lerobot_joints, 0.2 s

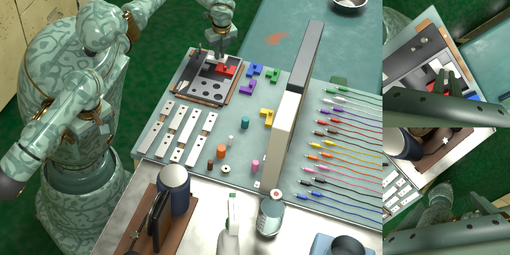R joints 169 67 -97 122 -110 162 -163, 296 -299 267, 0 0 -100, -37 -93 0, 110. L joints 128 84 -102 120 -124 120 -50, 422 406 41, 0 0 -100, 70 71 0, 11. Torso joints 193. Base. Camera 829 -1051 1359, -22 62 -75, 93 35 2
{"right_j1.pos": 169.0, "right_j2.pos": 67.0, "right_j3.pos": -97.0, "right_j4.pos": 121.9, "right_j5.pos": -109.9, "right_j6.pos": 162.1, "right_j7.pos": -163.4, "right_grip.pos": 100, "left_j1.pos": 128.2, "left_j2.pos": 84.2, "left_j3.pos": -102.4, "left_j4.pos": 119.8, "left_j5.pos": -124.1, "left_j6.pos": 120.4, "left_j7.pos": -49.9, "left_grip.pos": 10, "t1.pos": 193.0, "forward.pos": 0.0, "left.pos": 0.0, "turn_left.pos": 0.0}

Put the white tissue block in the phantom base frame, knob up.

{"right_j1.pos": 169.0, "right_j2.pos": 66.9, "right_j3.pos": -97.0, "right_j4.pos": 121.9, "right_j5.pos": -109.9, "right_j6.pos": 162.1, "right_j7.pos": -163.4, "right_grip.pos": 100, "left_j1.pos": 128.1, "left_j2.pos": 84.2, "left_j3.pos": -102.4, "left_j4.pos": 119.7, "left_j5.pos": -124.1, "left_j6.pos": 120.3, "left_j7.pos": -49.8, "left_grip.pos": 24, "t1.pos": 193.0, "forward.pos": 0.0, "left.pos": 0.0, "turn_left.pos": 0.0}
